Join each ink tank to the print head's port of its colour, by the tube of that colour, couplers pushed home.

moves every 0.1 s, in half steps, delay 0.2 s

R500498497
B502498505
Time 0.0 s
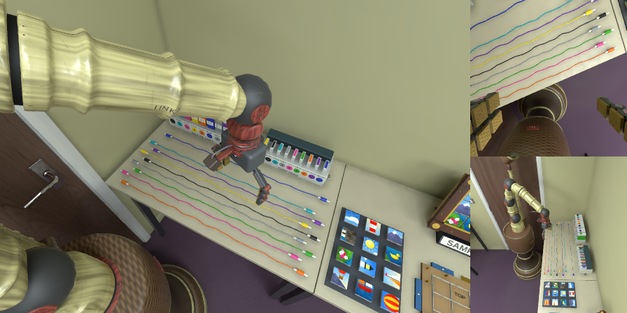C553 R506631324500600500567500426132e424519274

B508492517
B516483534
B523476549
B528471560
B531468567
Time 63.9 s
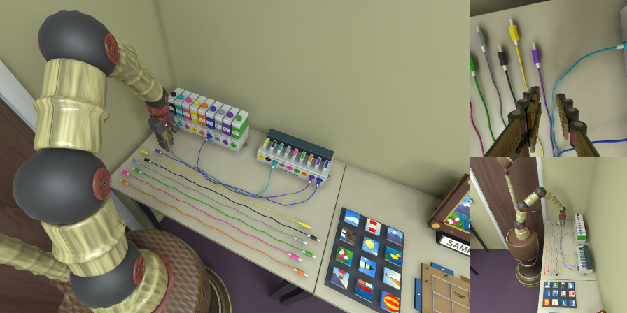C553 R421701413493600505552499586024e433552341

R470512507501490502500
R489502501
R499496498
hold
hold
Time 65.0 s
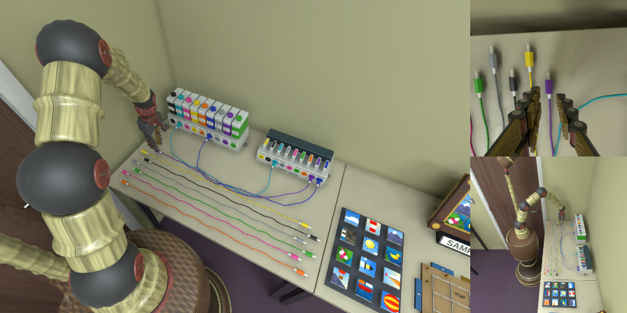C553 R414704415492600504545500589024e430555344

hold
R501516497501500502500
R501534497
R503542496
R502534499
R501526497
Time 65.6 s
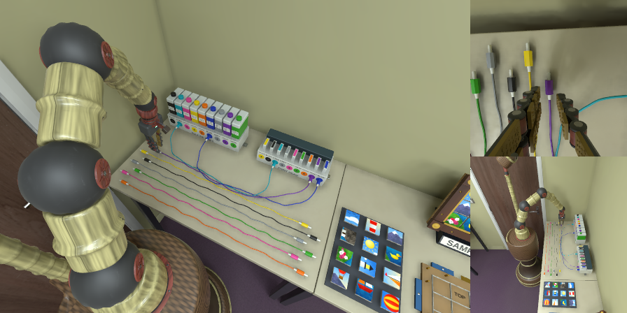C553 R414709415491600504545500589024e430559347

R501518497
R501508497
hold
hold
R501496497500500500476
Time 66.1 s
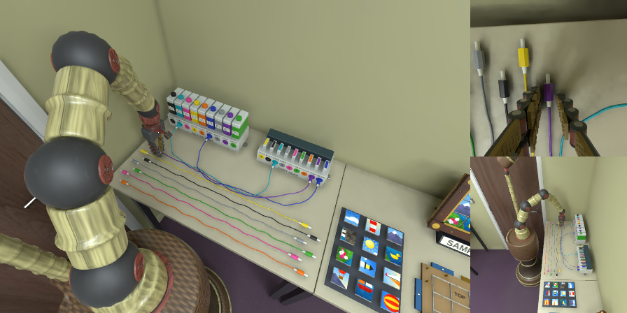C553 R414715415491600504545500589024e429562349

R501496497
hold
hold
Re498498513
hold
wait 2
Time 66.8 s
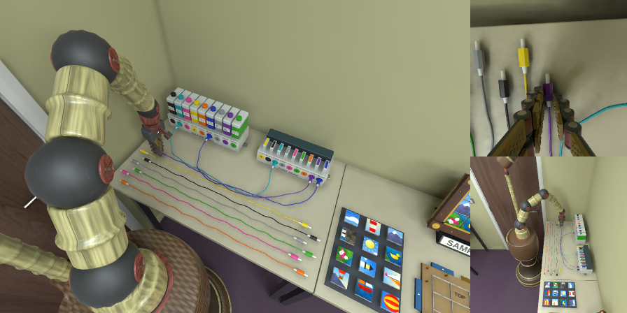C553 R414715415491600504545500589014e429562350

hold
hold
hold
hold
R503492496
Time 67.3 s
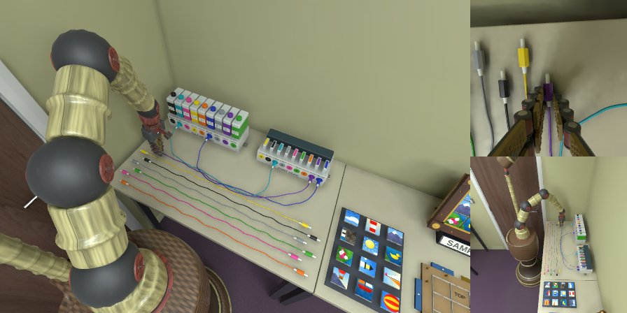C553 R414715415491600504545500589013e429562350

R512474496500508500500
R523452497502520499500
R537442497500530500500
R547446496500536500500
R556460496500540500500
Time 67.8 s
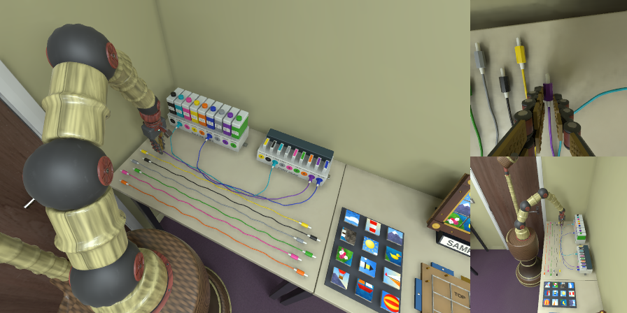C553 R418708415492600506556500583013e432556345

R561472495500540500500
R564482494499540498500
R567490495499538498500
R567494495500538500500
R568496492500540500500
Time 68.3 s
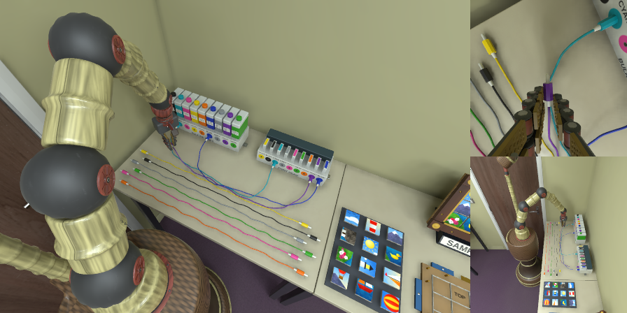C553 R436701415494599508584500555013e440551341

R568496492499540498500
R568496492499540498500
R569496494499540498500
R569496494500540500500
R569494494502538499500
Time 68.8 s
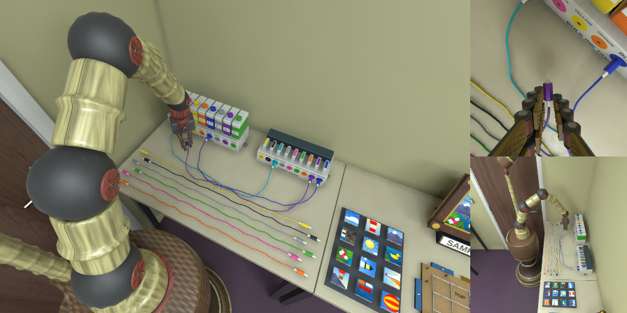C553 R453701413497600509597501523013e448551340

R568494492501538497500
R566496493499540498500
R567496495499540498500
R568498496499538498500
R567502499500538500500
